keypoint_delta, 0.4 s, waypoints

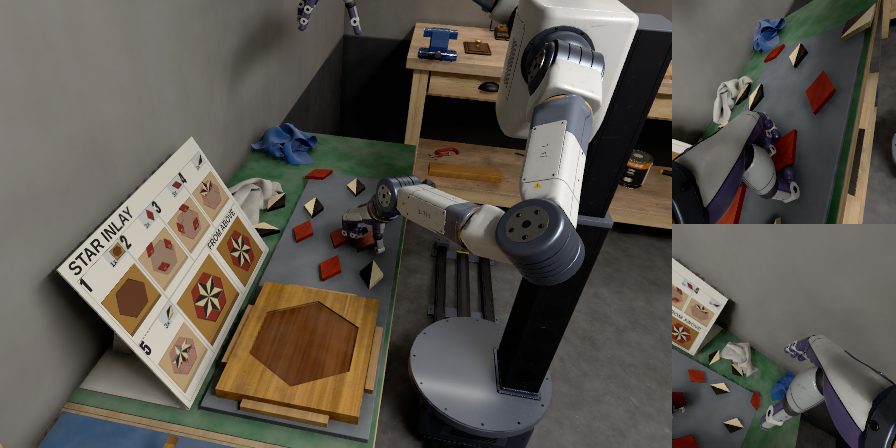R -3 268 1090, 0 100 0, -98 0 19, 96, tips 15 -12 123, 21 106 124, 4 106 125, -13 107 122, -28 104 102. L 94 702 916, 0 100 0, 58 0 -81, 29, tips 16 -16 107, 16 -78 107, 6 -43 74, -10 -40 66, -22 -39 60. Camera 711, 2 58 82, 100 -4 0

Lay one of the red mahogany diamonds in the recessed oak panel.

R500500500 L500496500503500496497500504t500500499i500500500m500500500r499500500l501501500
